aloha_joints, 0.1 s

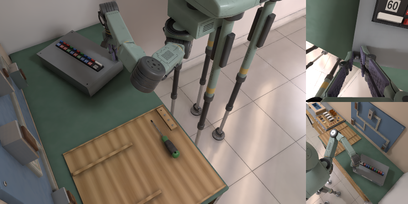R joints -39 110 65 136 59 91 -131, 461 -171 95, 0 0 -100, 50 -87 0, 15. Torso joints 560. Base. Camera 792 680 923, -32 -51 -80, -84 54 -1
[-0.687, 1.918, 1.143, 2.379, 1.026, 1.595, -2.294, 0.12, 0.560, 0.000, 0.000, 0.000]

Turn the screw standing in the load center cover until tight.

[-0.715, 1.957, 1.151, 2.386, 1.007, 1.555, -2.594, 0.12, 0.560, 0.000, 0.000, 0.000]
